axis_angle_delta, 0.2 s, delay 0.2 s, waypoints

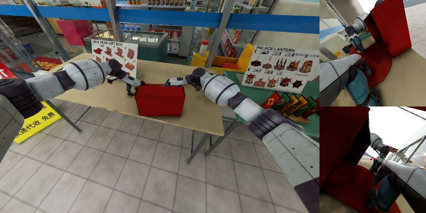R 834 -52 823, 3 49 -87, 2 87 49, 4, tips 25 41 130, 26 77 135, 9 54 93. L 837 169 800, 0 -8 -100, 2 100 -8, 29, tips 24 -24 133, 24 -92 135, 9 -55 93. Base. Head 0 48. Camera 222 1 1347, 67 0 -74, 0 -100 0

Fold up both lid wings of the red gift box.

right position: 0.1 0.1 -2.0; rotation: 0.95 0.25 0.16 2.1; gripper: 1.7; thumb: -0.1 -1.2 0.3; index: 0.0 0.0 0.0; middle: 0.0 0.0 0.0
left position: 0.2 -1.7 -0.4; rotation: -0.65 0.73 -0.24 0.4; gripper: 3.0; thumb: -0.1 0.1 0.2; index: 0.0 -0.1 0.0; middle: 0.0 0.0 0.0
base: 0.0 0.0 0.0
